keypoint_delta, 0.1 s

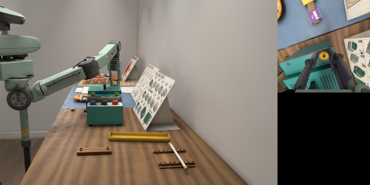R -152 297 1728, 0 100 0, 98 0 -19, 34. Base. Camera 473, 0 20 98, 100 -2 0

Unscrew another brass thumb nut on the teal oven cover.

R500500500512500526486500473 B500500500
